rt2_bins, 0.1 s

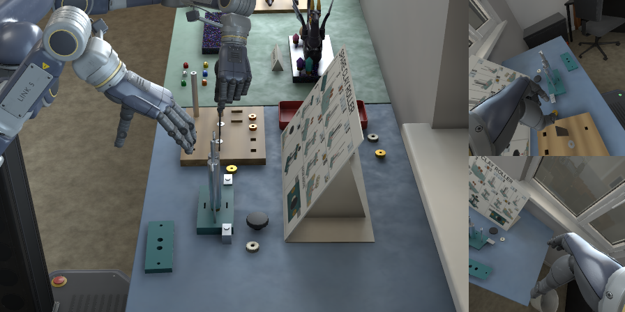R 361 -471 386, 0 0 -100, 100 0 0, 96, tips 15 -12 123, 21 106 124, 4 106 125, -13 107 122, -28 104 102. L 449 3 181, -24 -1 -97, -17 99 3, 17, tips 15 -24 124, 15 -69 125, 6 -44 74, -10 -40 66, -22 -39 60. Base. Camera 531 -1569 1100, -3 83 -56, 100 1 -3

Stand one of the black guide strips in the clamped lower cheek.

0 128 128 128 128 128 128 0 128 128 128 128 128 128 128 128 128 128 128 128 128 128 128 128 137 128 124 130 117 209 128 128 128 128 128 128 128 128 128 128 128 128 128 128 128 128 128 128
